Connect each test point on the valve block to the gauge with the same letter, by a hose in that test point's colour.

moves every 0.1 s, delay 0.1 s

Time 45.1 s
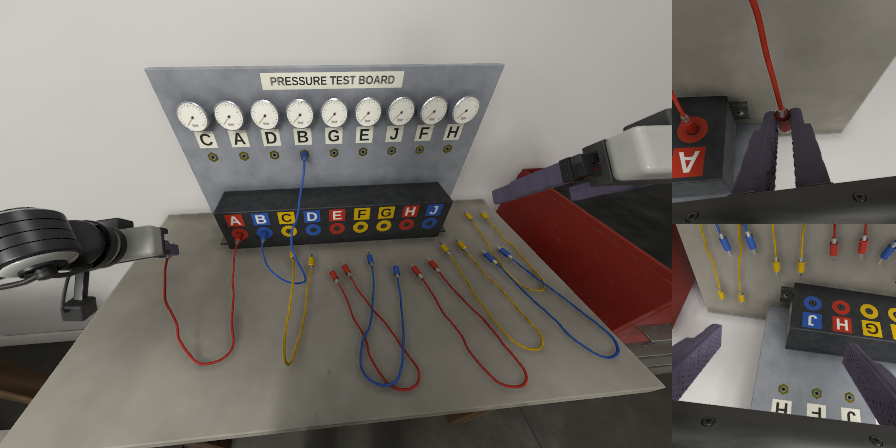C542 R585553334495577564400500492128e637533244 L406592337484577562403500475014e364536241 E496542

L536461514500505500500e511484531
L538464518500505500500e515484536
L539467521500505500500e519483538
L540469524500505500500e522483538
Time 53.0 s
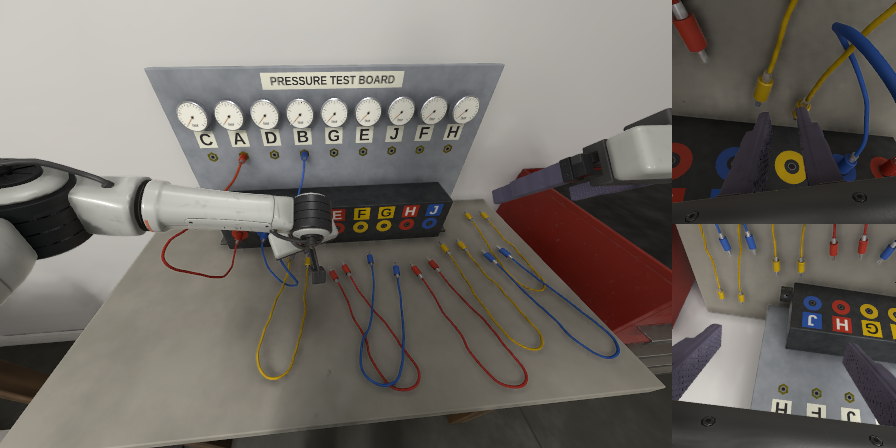C542 R584553334495577564400500492128e637533244 L472611351476586545411500453026e419534298 E496542

L493512506497499498500
L496510505
L498506502
L498506501500500500474
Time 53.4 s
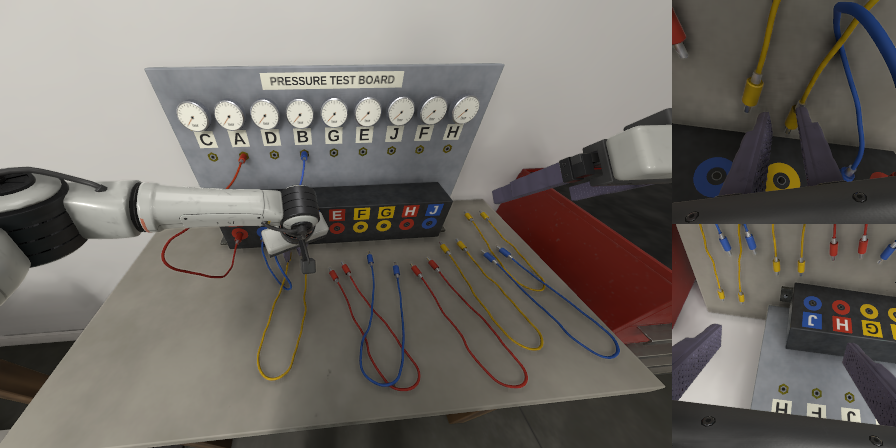C542 R584553334495577564400500492128e637533244 L469615353479589539412500452026e417536297 E496542

hold
hold
hold
L500506502500500500500
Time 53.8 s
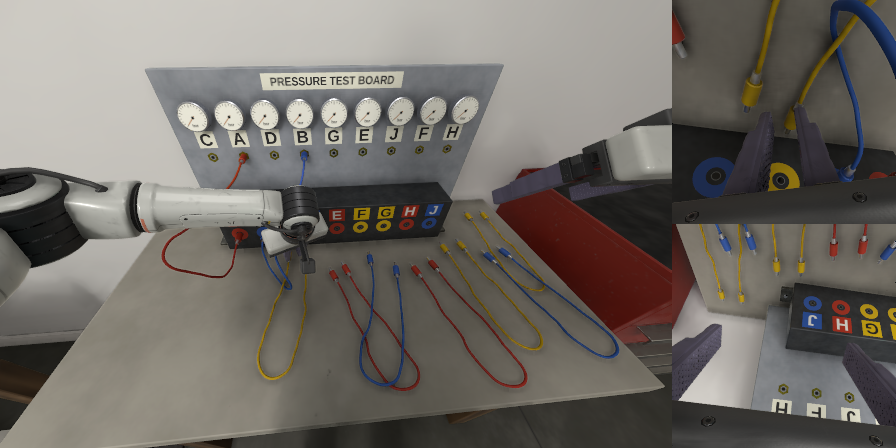C542 R584553334495577564400500492128e637533245 L469615353478589539412500452012e417536297 E496542

hold
hold
L499505502
hold
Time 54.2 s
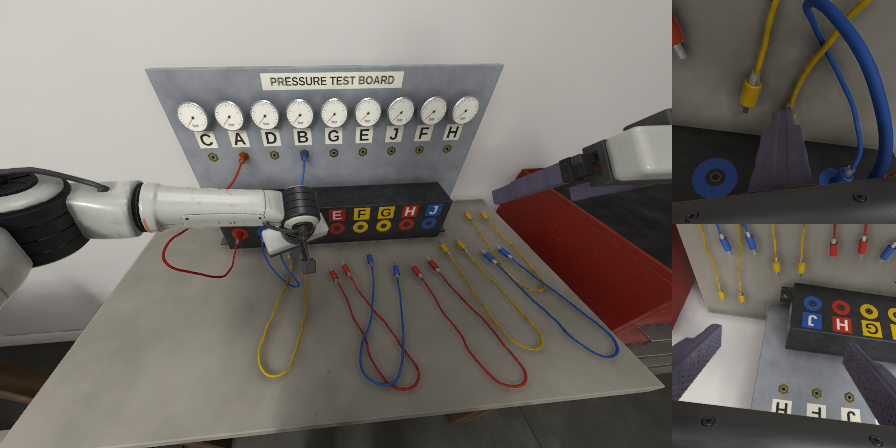C542 R584553334495577564400500492128e637533245 L469615353478589539412500452000e417536298 E496542

hold
L499505502501500500526
hold
hold
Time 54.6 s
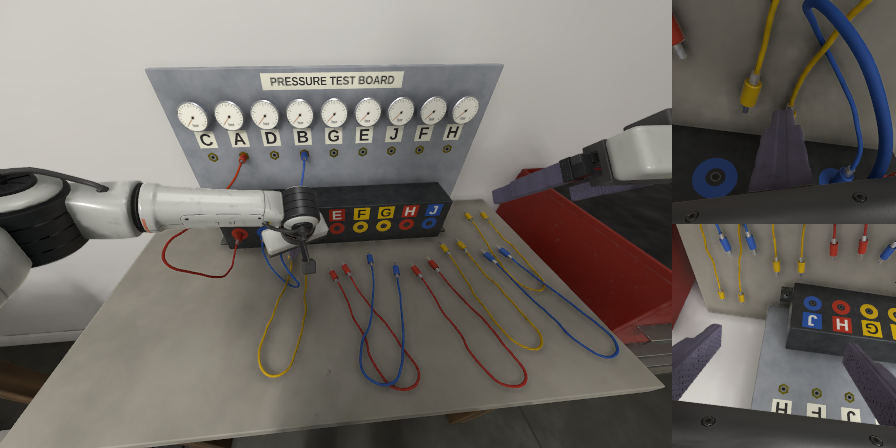C542 R584553334495577564400500492128e637533245 L469615353478589539412500452000e417536297 E496542

hold
hold
hold
L500505499500500500500
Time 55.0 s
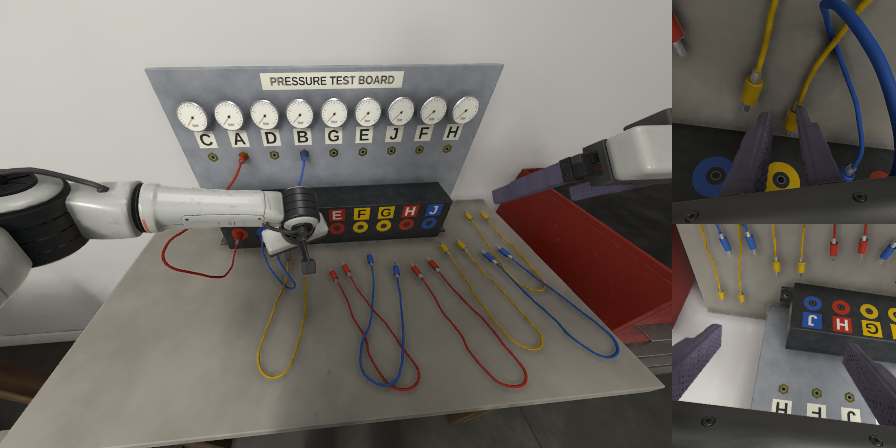C542 R584553334495577564400500492128e637533244 L469615353478589540412500452026e417536297 E496542

L500503499502500501500
L501501497505500502500
L503497496508500504500
L509491495510500506500
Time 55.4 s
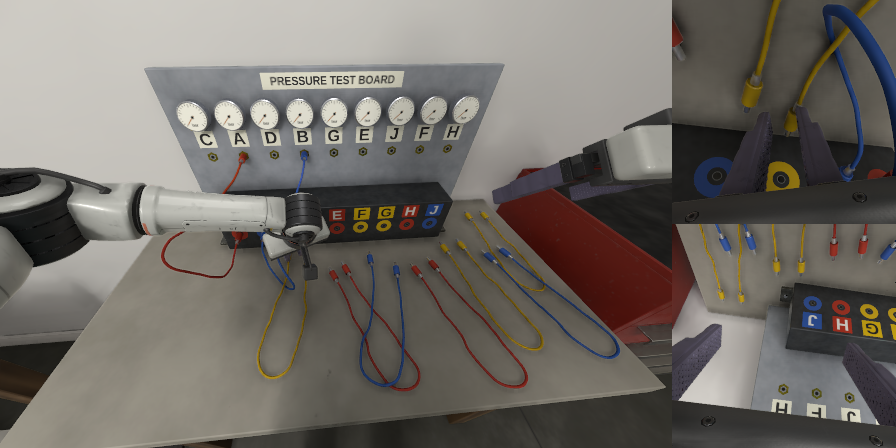C542 R584553334495577564400500492128e637533244 L469615352476586544412500452026e418536297 E496542

L518483495511500506500
L523477493509500505500
L523474490
L518475490
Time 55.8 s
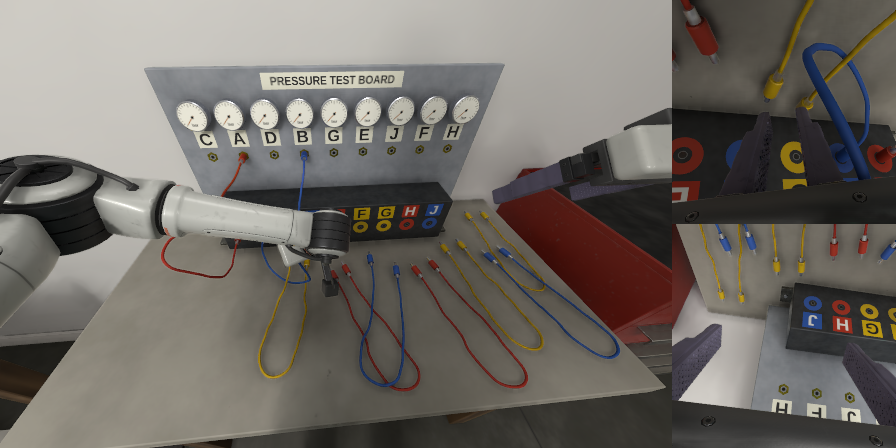C542 R584553334495577564400500492128e637533244 L477607349469577556412500452026e426533299 E496542

L510482492
L504491496
L502497498
hold
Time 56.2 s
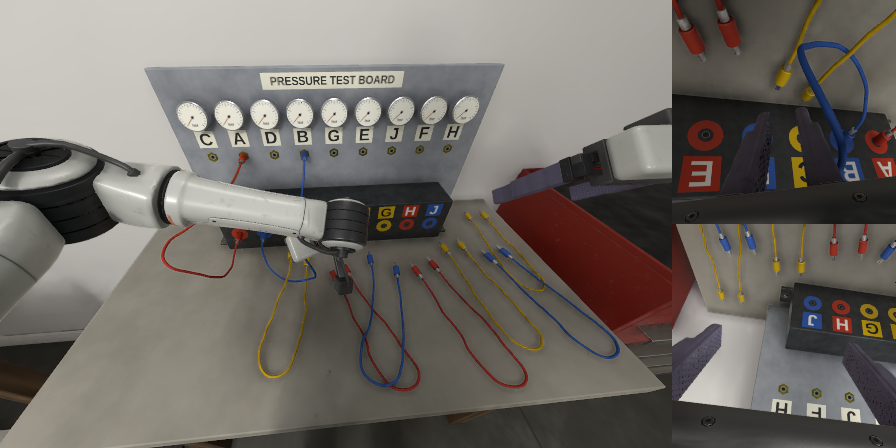C542 R584553334495577564400500492128e637533244 L481600347469577556412500452026e430529300 E496542

R500500500 L500500500
hold
L498501501500501500500
L497502501499502499500
L494505502498505499500
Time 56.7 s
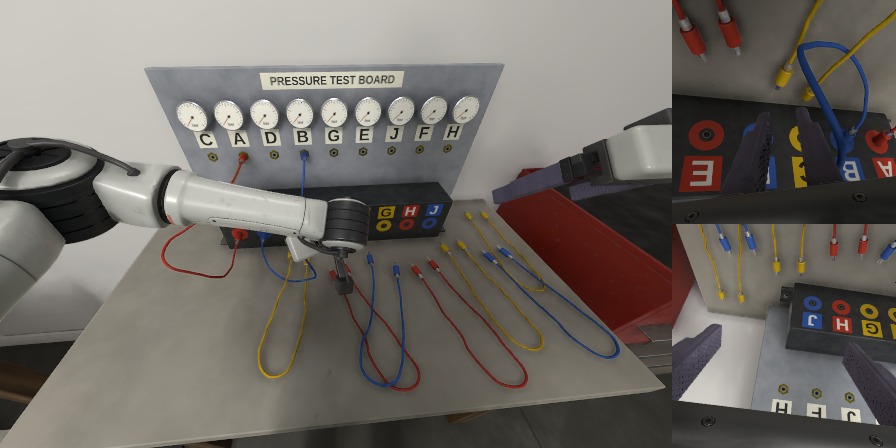C542 R584553334495577564400500492128e637533244 L481600347469577556412500452026e430529300 E496542

L491507502497509499500
L489509502496511498500
L488509502496511498500
L488509503495511498500
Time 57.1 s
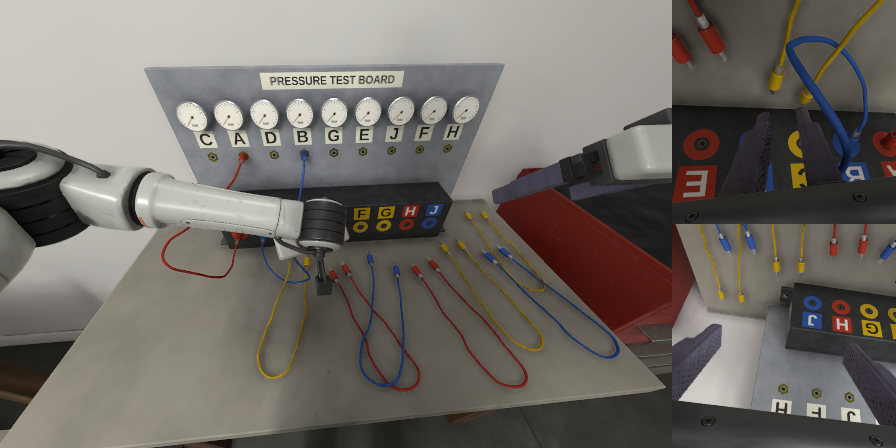C542 R584553334495577564400500492128e637533244 L478603347478580556407500463026e421529298 E496542

L487509504495510498500
L486510504495510499500
L486511504495510499500
L488509504495508499500
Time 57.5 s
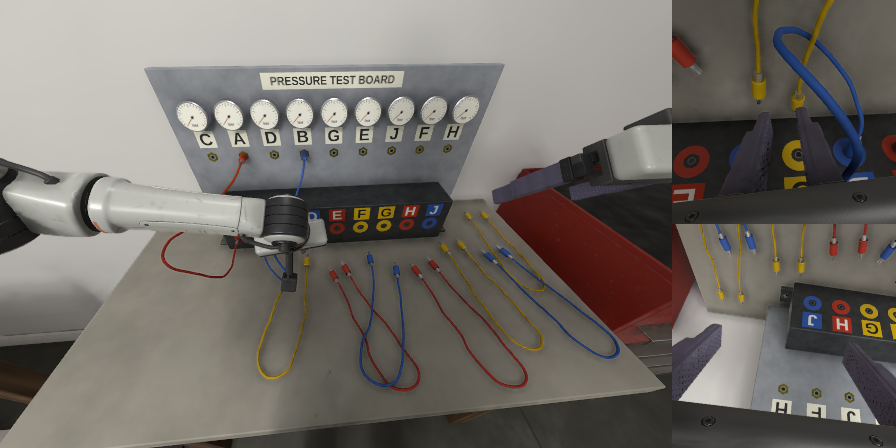C542 R584553334495577564400500492128e637533244 L472607349488584553402500478026e410530294 E496542

L491506503496505499500
L495504502498503499500
hold
L499500500
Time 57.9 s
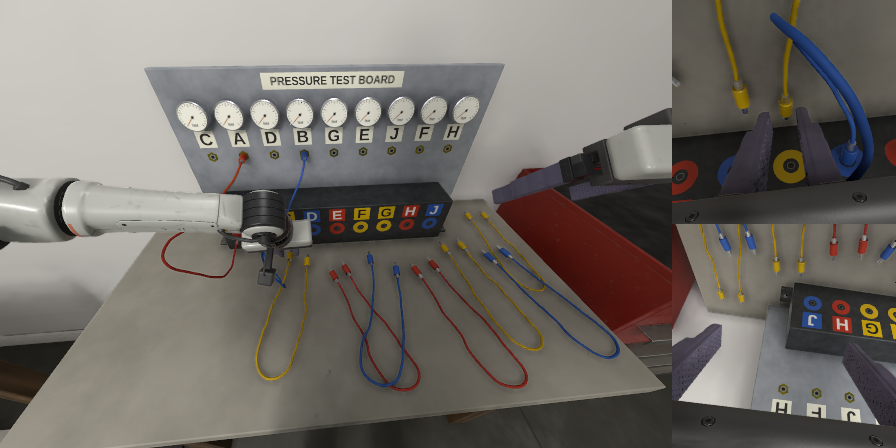C542 R584553334495577564400500492128e637533244 L468610350494587548401501487026e404531292 E496542

hold
hold
L500501501501501501500
L500503501501503501500
L499506502502505500500
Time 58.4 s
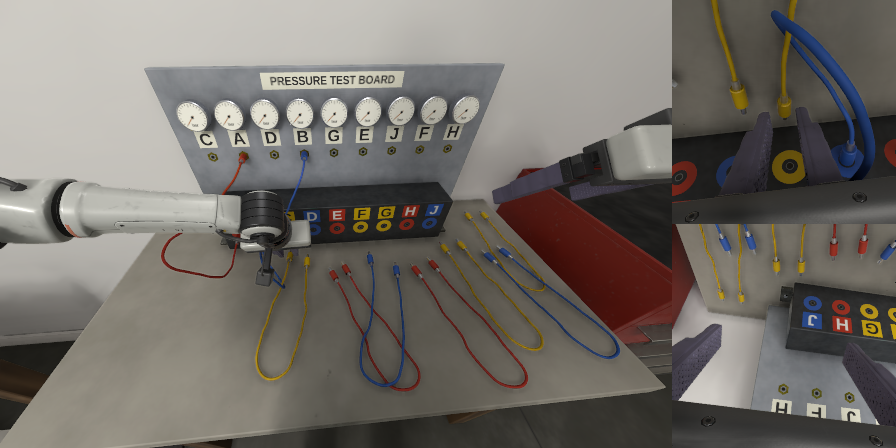C542 R584553334495577564400500492128e637533244 L468610350494587549401500488026e404531292 E496542

L498507503503506500500
L499510503502505501500
L499511503502503501500
L500510502501502500500
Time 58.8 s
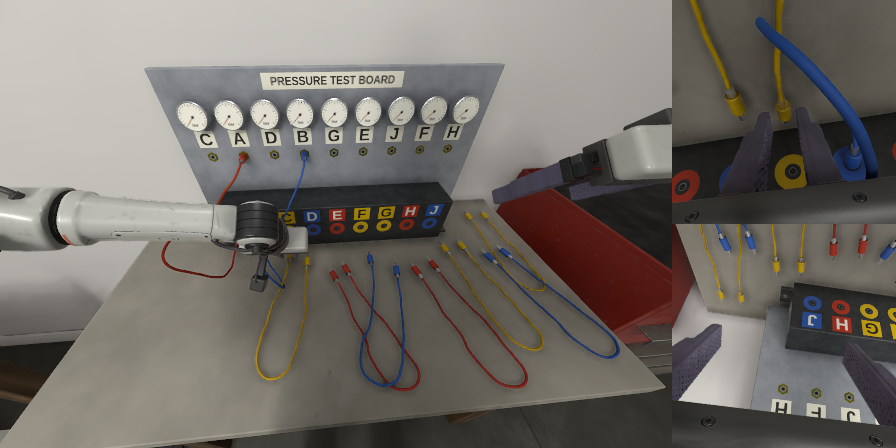C542 R584553334495577564400500492128e637533244 L467613352497585552400500496026e402533291 E496542

L499507501
hold
L500501500
L500500500500500500474
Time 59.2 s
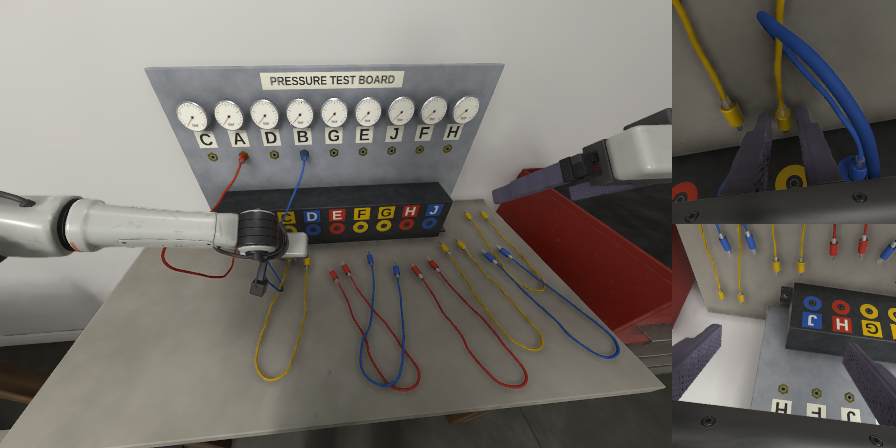C542 R584553334495577564400500492128e637533244 L467616352498585553400500497026e402535291 E496542

hold
hold
hold
hold
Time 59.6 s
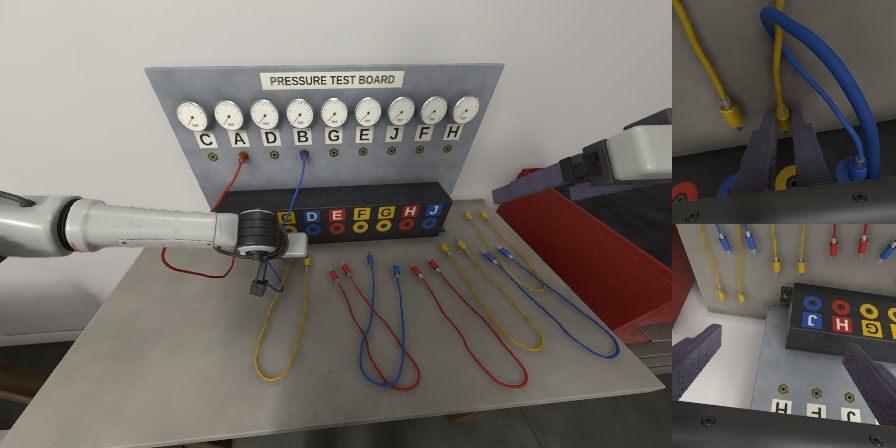C542 R584553334495577564400500492128e637533244 L467616352498585553400500497015e402535291 E496542

hold
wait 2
L501494498502499500500
L501487496504498500500
L501477497506497500500
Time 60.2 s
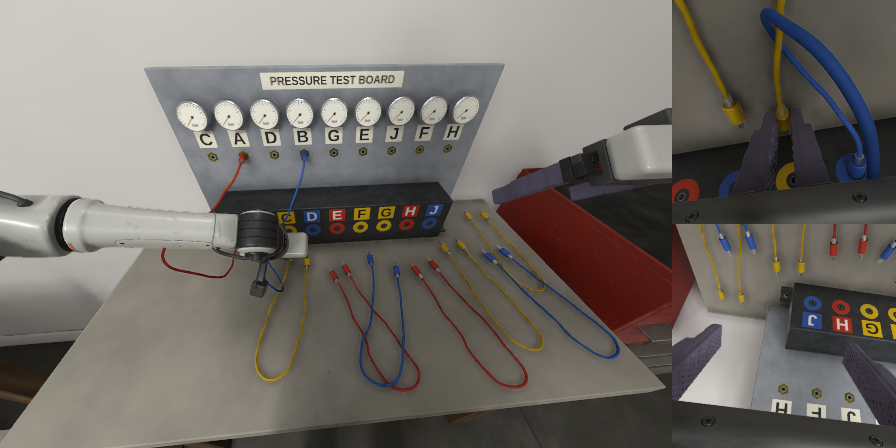C542 R584553334495577564400500492128e637533244 L467615351498584554400500496014e402534291 E496542

L501472501508496501500
L500477506507496501500
L500486510506498500500
L500494508
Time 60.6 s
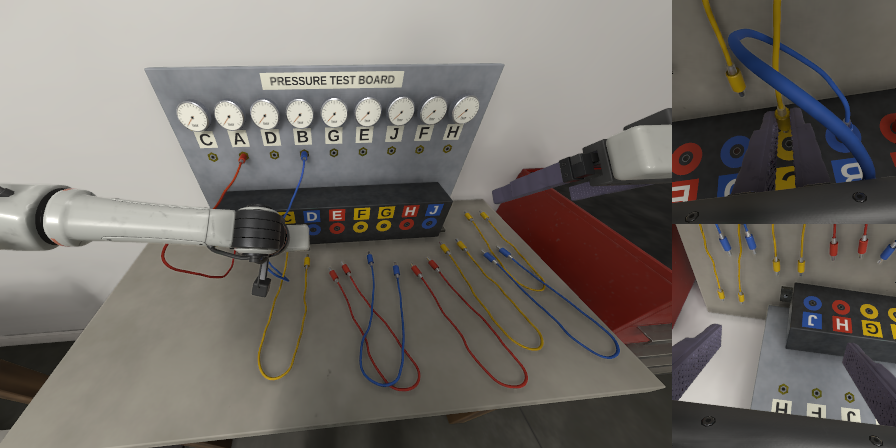C542 R584553334495577564400500492128e637533244 L467605353494578563400499491014e402531291 E496542

hold
hold
hold
L499501504
L499501509
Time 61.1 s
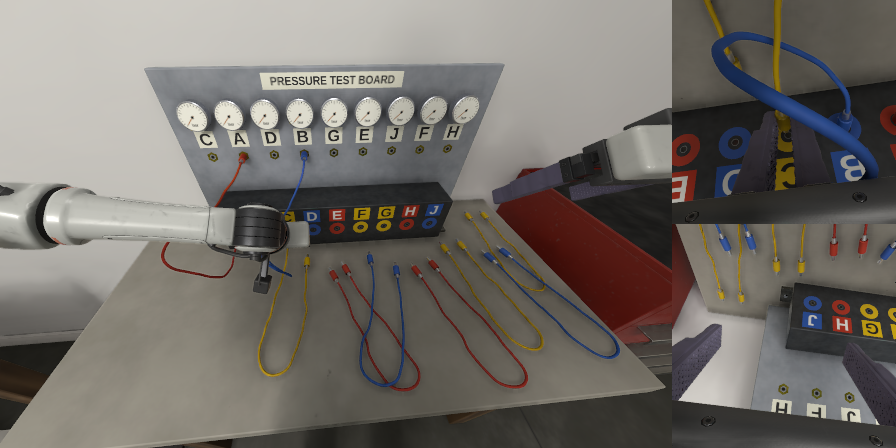C542 R584553334495577564400500492128e637533244 L467604354494577564400500491014e402530291 E496542

L499501511
L499500511
L499500510
L499500511
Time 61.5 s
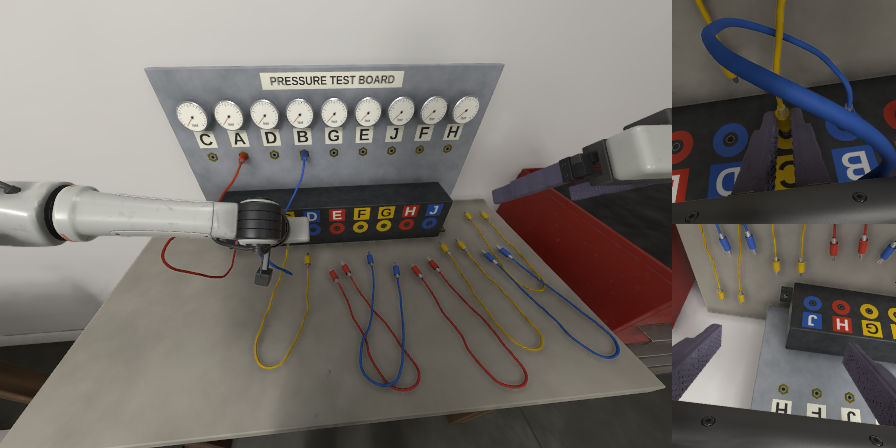C542 R584553334495577564400500492128e637533244 L467604358494577563400500491014e403531291 E496542

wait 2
L499500504
hold
L499500505
L499500509
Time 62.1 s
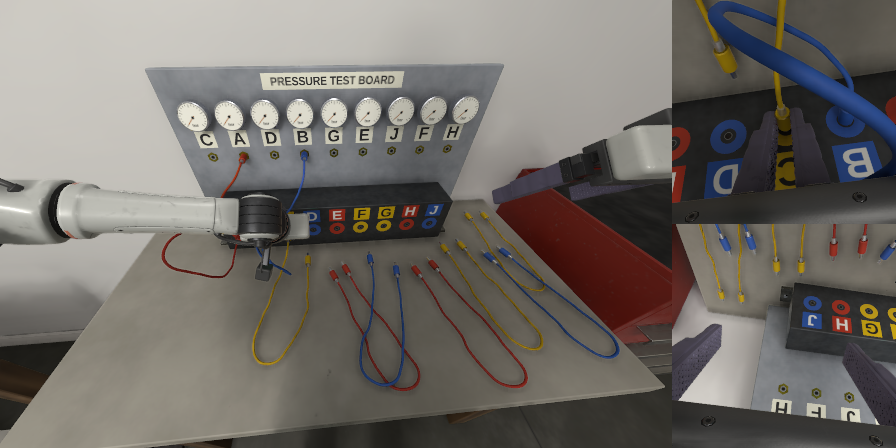C542 R584553334495577564400500492128e637533244 L467604360494577563400500491014e403531291 E496542

L499500513
L499500516
L498500519
L498499520
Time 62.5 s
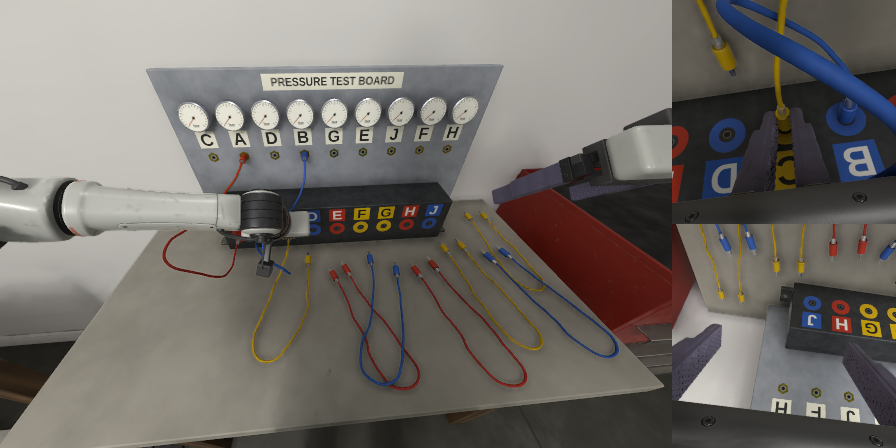C542 R584553334495577564400500492128e637533245 L467604362494578562400500491014e404531292 E496542

L498499521
L498499522
hold
hold
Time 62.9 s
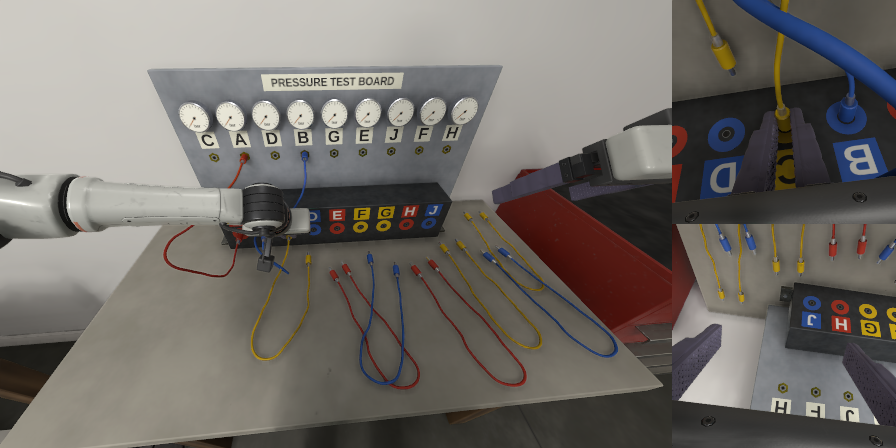C542 R584553334495576564400500492128e637534245 L467604363494580560400499491014e405531293 E496542

L498500515
L499500509
L499500504
L500501501
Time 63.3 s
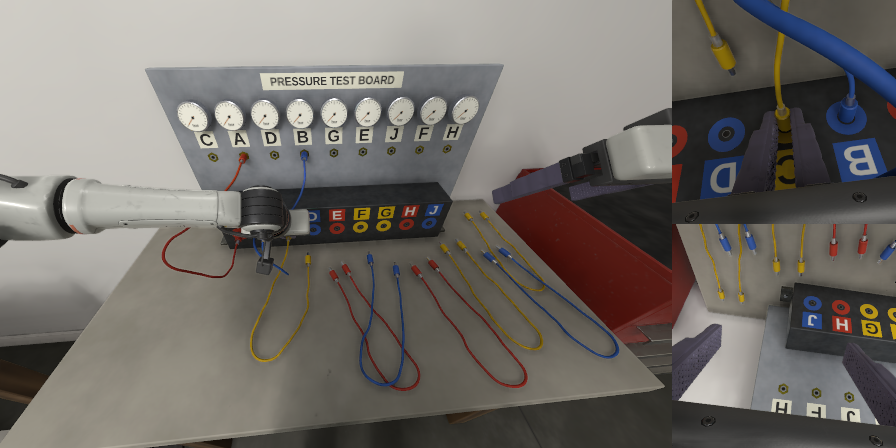C542 R584553334495577564400500492128e637533244 L467604361494578562400499491014e404530292 E496542

L500500500
hold
hold
L500500500501500500510
L500500500501500500509
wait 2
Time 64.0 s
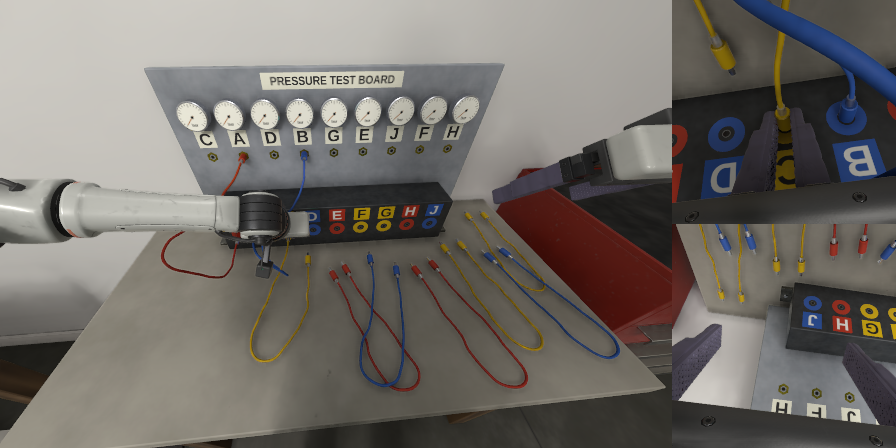C542 R584553334495577564400500492128e637533244 L467604361494577563400500491014e404531291 E496542

hold
hold
hold
L500500499
hold
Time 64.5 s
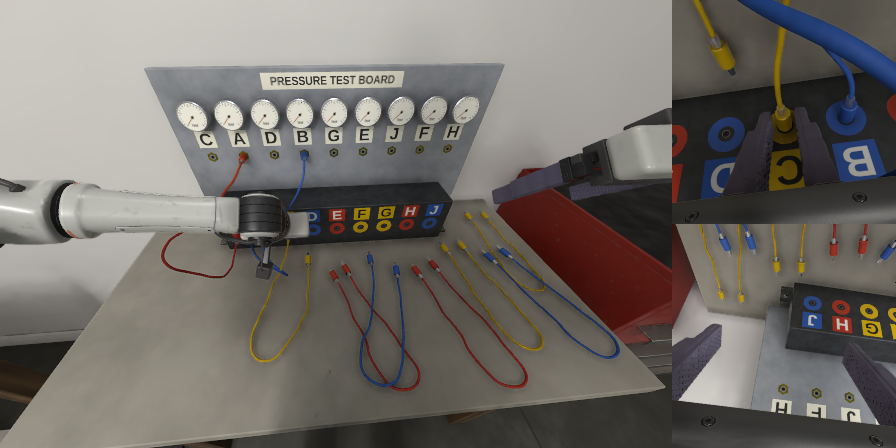C542 R584553334495577564400500492128e637533244 L467604361494577564400500491023e403531291 E496542

L501500499
L501500500500500500477
hold
hold
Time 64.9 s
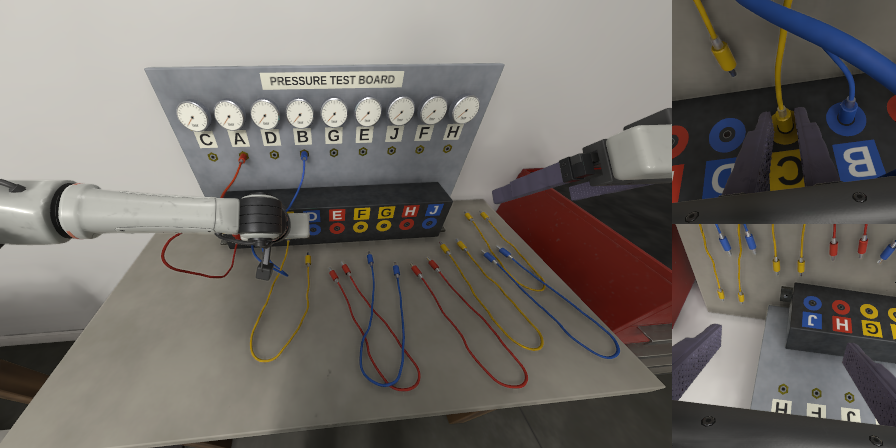C542 R584553334495577564400500492128e637533244 L467604361494577564400500491023e404531291 E496542

hold
L500500500
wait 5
L500500503
L499500506
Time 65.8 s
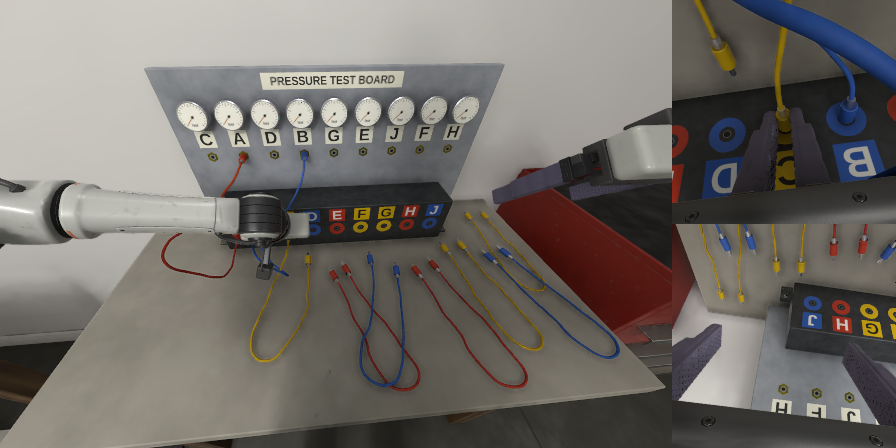C542 R584553334495577564400500492128e637533244 L467604361494577564400500491014e403531291 E496542

L499500511
L498499515
L498499519
L498499521
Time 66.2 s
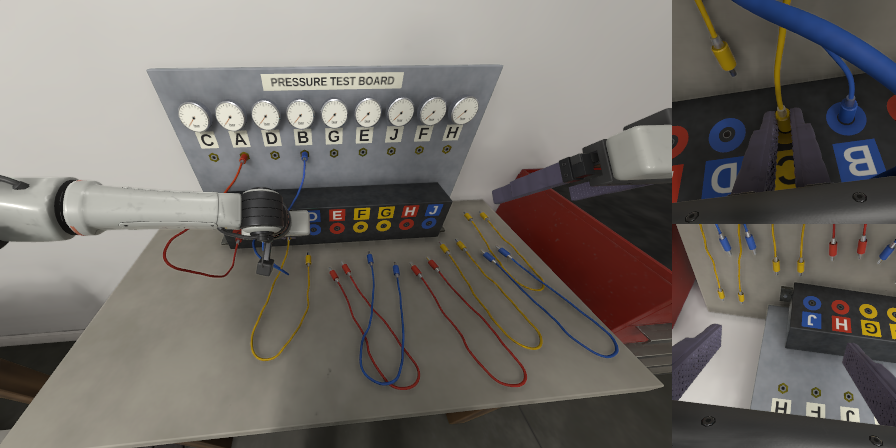C542 R584553334495577564400500492128e637533245 L467604362494579562400500491014e404531293 E496542

L498500522
hold
R501502504
hold
R500502504 L498500521
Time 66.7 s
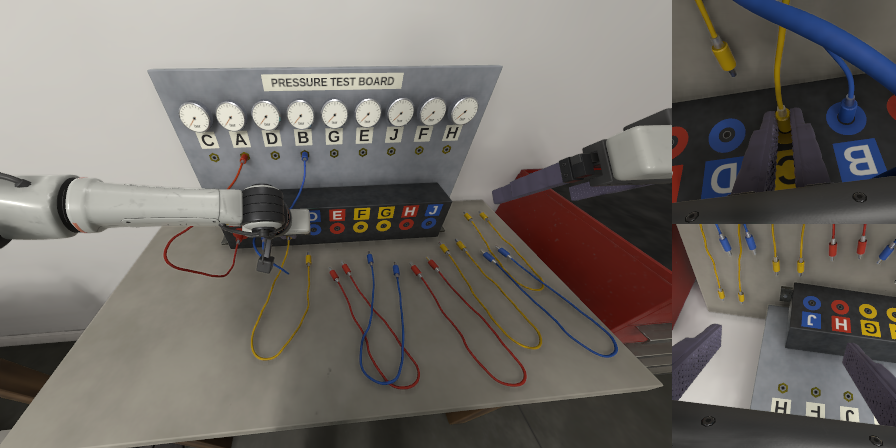C542 R585553334495577564400500492128e637533245 L467604362494579560400499491014e405531293 E496542

L498500516
L499500509
L500500504
R500501502 L500500501
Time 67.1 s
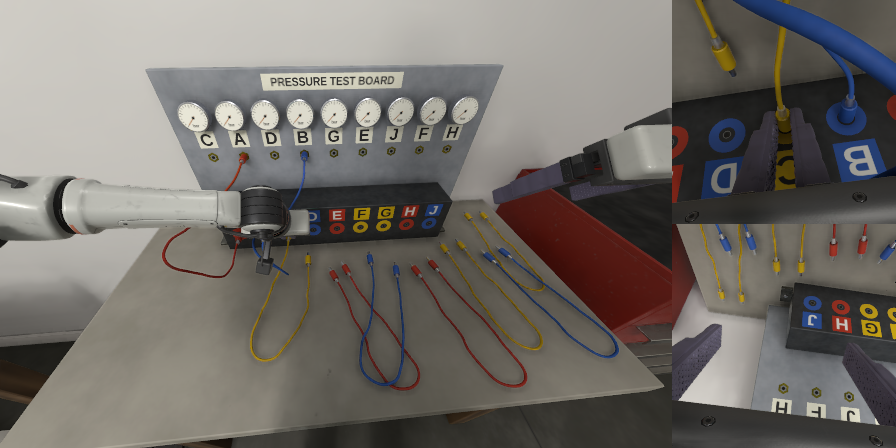C542 R585553334495577564400500492128e637533245 L467604361494579561400499491014e404531292 E496542

L500500500
hold
hold
L500500500501500500512
hold
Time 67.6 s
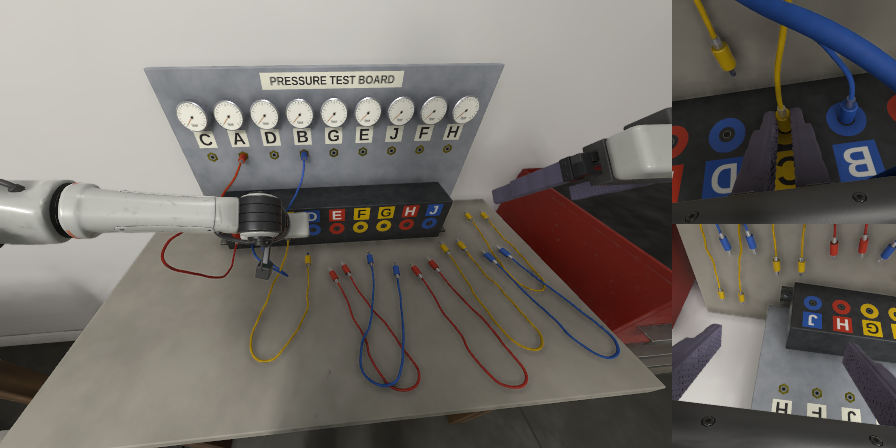C542 R584553334495577564400500492128e637533244 L467604361494577563400500491014e403531291 E496542

hold
hold
hold
hold
L500498498
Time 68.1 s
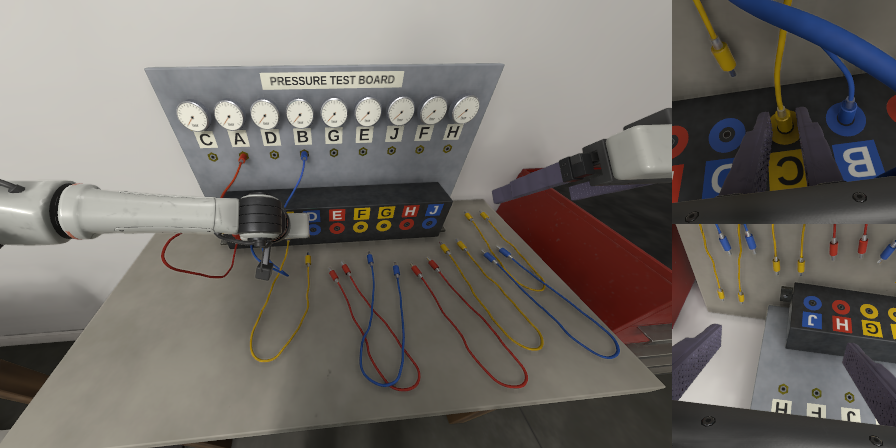C542 R584553334495577564400500492128e637533244 L467604361494577564400500491026e403531291 E496542

L501494495
L501488491
L500481484
L501475477
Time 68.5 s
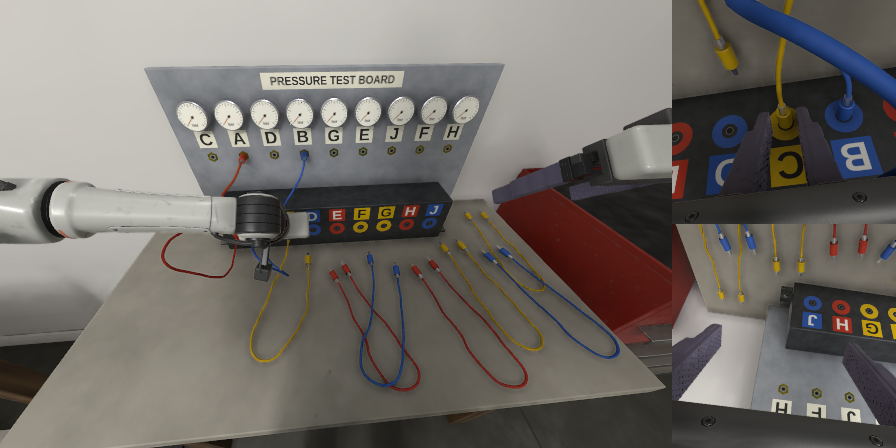C542 R584553334495577564400500492128e637533244 L467601358494577564400500491026e403530291 E496542

L501470473
L503467472
L507463475
L509463479
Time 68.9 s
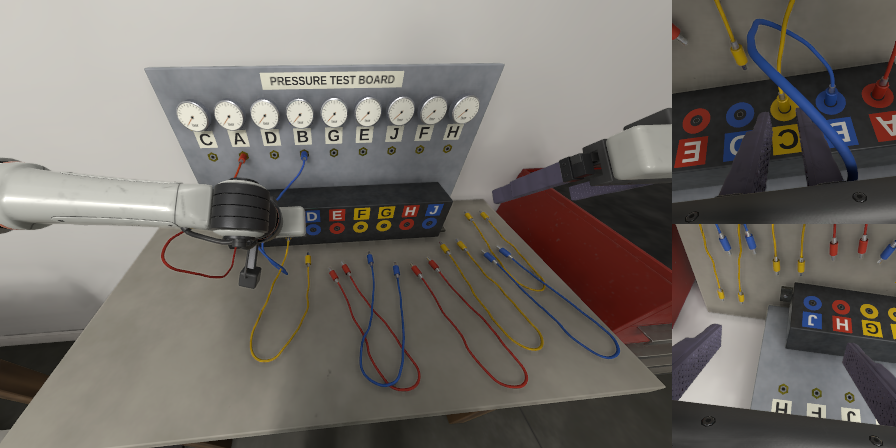C542 R584553334495577564400500492128e637533244 L468589347495576564400500491026e399523288 E496542

L509466482
L507473486
L505482492
L503491496
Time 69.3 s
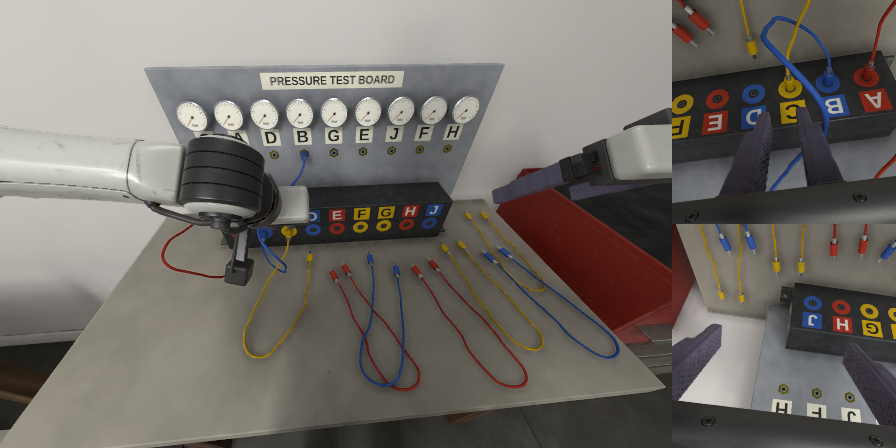C542 R584553334495577564400500492128e637533244 L471574339494576564400500491026e401514287 E496542

hold
hold
hold
L504503504e504498502
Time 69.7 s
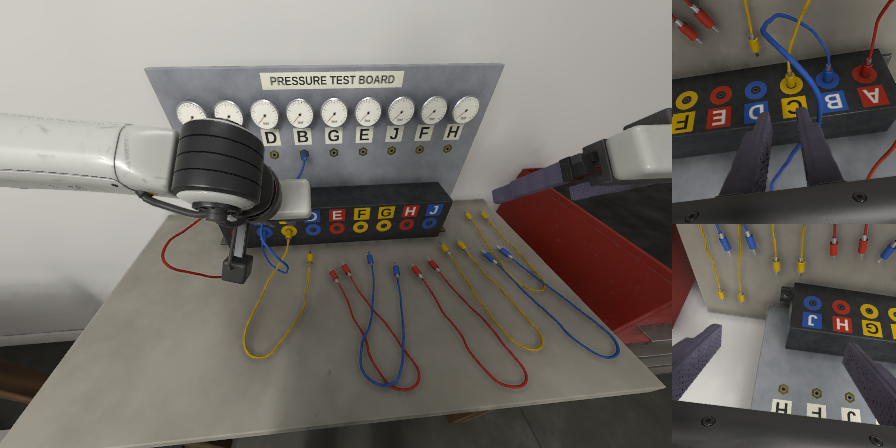C542 R584553334495577564400500492128e637533244 L472572338494577564400500491026e402513286 E496542

L509508507500501500500
L514518511500502500500
L518529512500503500500
L516535509500503500500
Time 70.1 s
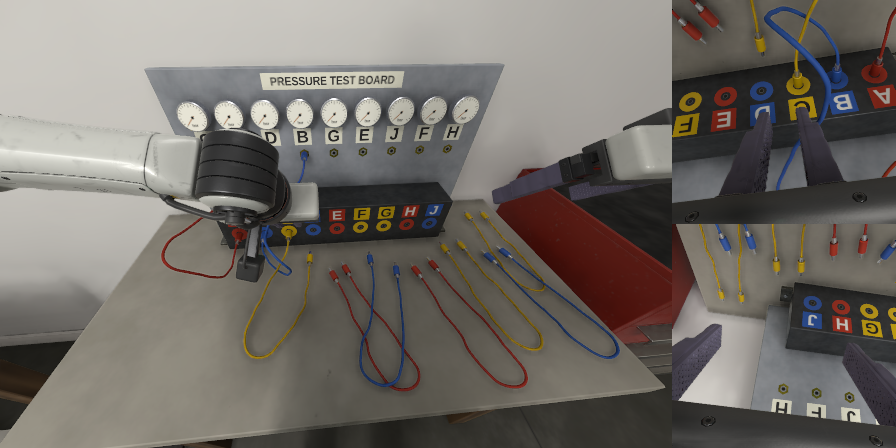C542 R584553334495577564400500492128e637533244 L476576341495577564400500493026e405514289 E496542

L512536503
L507529499500501500500
L504518499
L502508499
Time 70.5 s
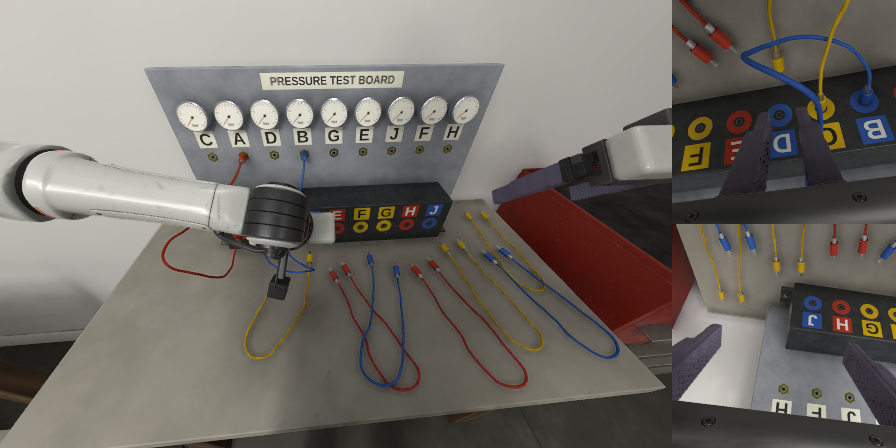C542 R584553334495577564400500492128e637533244 L481590343497577564400499495026e410522293 E496542

hold
hold
hold
L500505503
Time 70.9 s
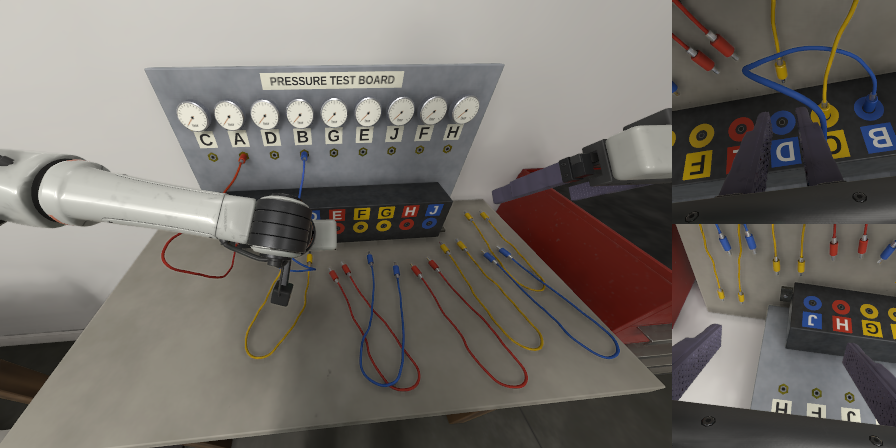C542 R584553334495577564400500492128e637533244 L482592343497577564400500496026e411523294 E496542

L501511506
L502521510
L503529514500499499500
L501530513
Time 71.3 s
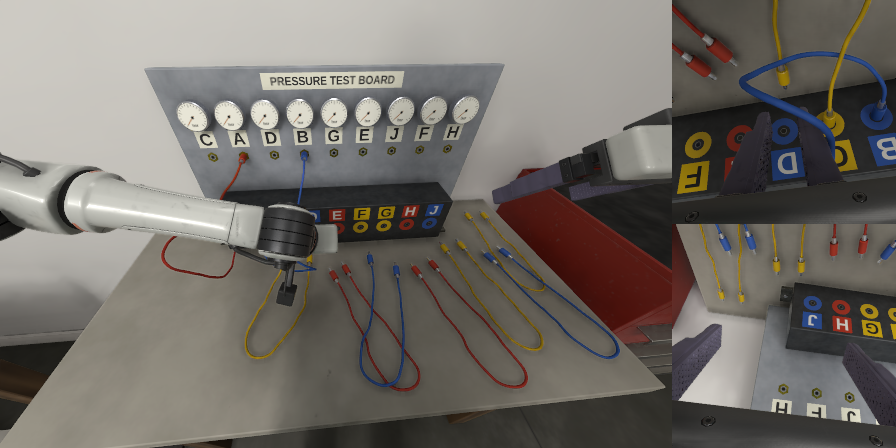C542 R584553334495577564400500492128e637533244 L482599346497577564400500495026e412526295 E496542

L500528510
L498524506
L497521503
L497518502
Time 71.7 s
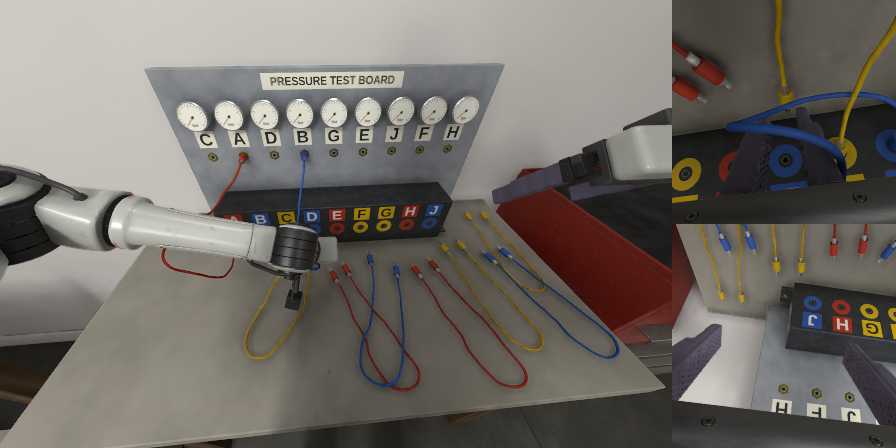C542 R584553334495577564400500492128e637533244 L482611350497577564400500494026e414534296 E496542

L496516501
L498511500
L499507500
hold
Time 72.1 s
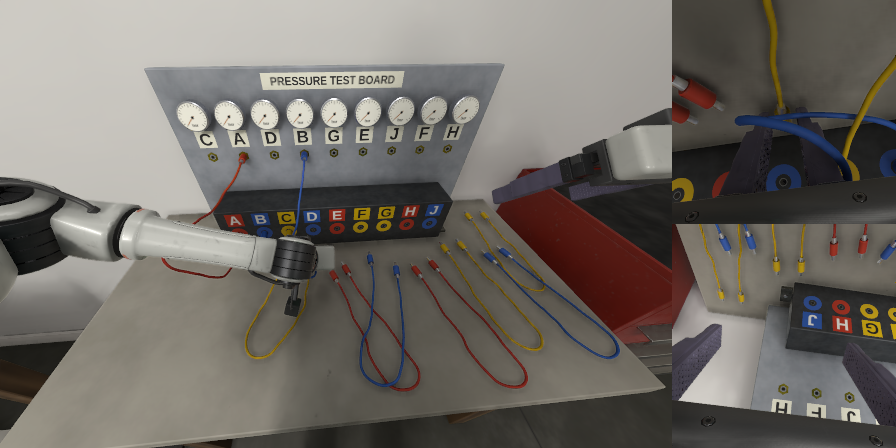C542 R584553334495577564400500492128e637533244 L481617351497577564400500495026e414537296 E496542

hold
L500500500500500500474
hold
hold
hold
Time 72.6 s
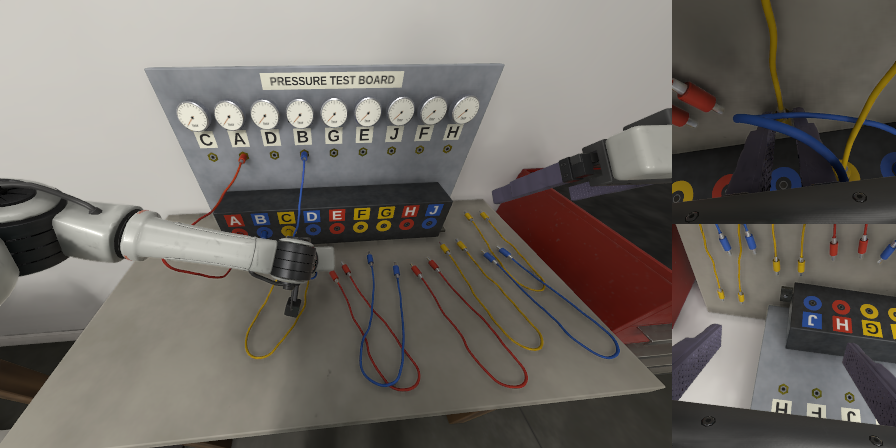C542 R584553334495577564400500492128e637533244 L481617351497577564400500495015e414538296 E496542

hold
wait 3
L501494499
L503486499
L504475497
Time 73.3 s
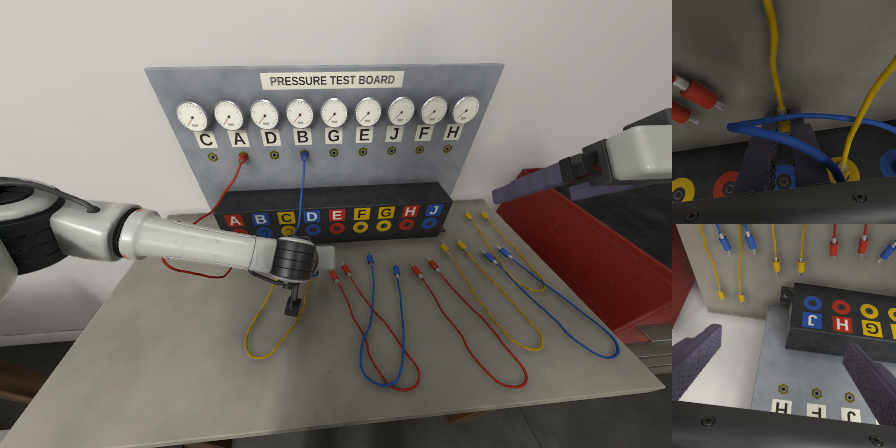C542 R584553334495577564400500492128e637533244 L481615350497577564400500495014e414537296 E496542

L504468495
L502465491
L501465488
L498465486500501500500
